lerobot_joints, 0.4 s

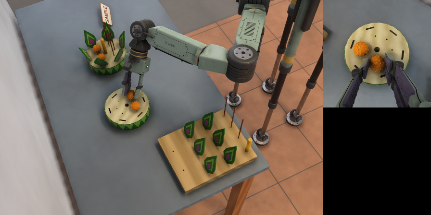R joints -55 98 88 114 115 92 -96, 779 63 815, 44 33 -84, 60 -80 0, 33. Torso joints 553. Base. Camera 933 844 1913, -17 -51 -84, -90 42 -7
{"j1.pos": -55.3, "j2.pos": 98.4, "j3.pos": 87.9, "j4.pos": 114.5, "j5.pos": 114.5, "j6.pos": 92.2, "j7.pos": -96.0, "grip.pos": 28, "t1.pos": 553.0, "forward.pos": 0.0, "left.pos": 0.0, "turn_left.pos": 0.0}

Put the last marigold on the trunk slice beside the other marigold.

{"j1.pos": -55.3, "j2.pos": 98.5, "j3.pos": 87.9, "j4.pos": 114.5, "j5.pos": 114.5, "j6.pos": 92.2, "j7.pos": -96.0, "grip.pos": 37, "t1.pos": 553.0, "forward.pos": -0.1, "left.pos": 0.1, "turn_left.pos": 0.0}
